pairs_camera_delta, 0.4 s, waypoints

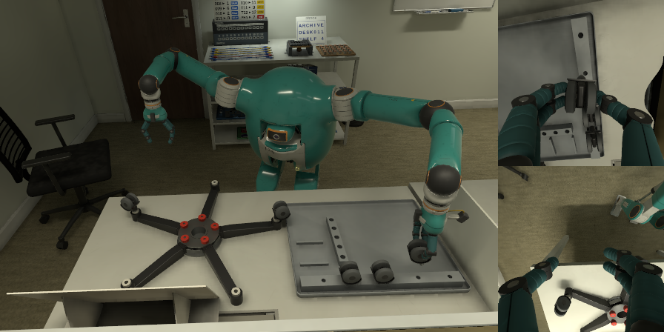R -365 -109 1383, 3 83 56, 100 -4 1, 67, tips 0 -43 145, 12 41 147, -12 42 147. L 480 224 930, 9 82 57, -17 57 -80, 36, tips 0 27 145, 12 -26 147, -12 -27 146. Base. Camera 872, -3 -82 -56

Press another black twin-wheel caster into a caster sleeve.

R: position x=+0 y=+1 z=+0 rotation rx=-0.2 ry=+0.4 rz=+0.4 grip=+1 thumb thumb_x=+0 thumb_y=+0 thumb_z=+0 index index_x=+0 index_y=+0 index_z=+0 middle middle_x=+0 middle_y=+0 middle_z=+0 | L: position x=+0 y=+0 z=+0 rotation rx=+0.0 ry=-0.6 rz=-0.1 grip=-15 thumb thumb_x=+0 thumb_y=-37 thumb_z=-20 index index_x=+0 index_y=+32 index_z=-14 middle middle_x=+0 middle_y=+32 middle_z=-13 | base forward=-7 left=-41 turn_left=+2.5
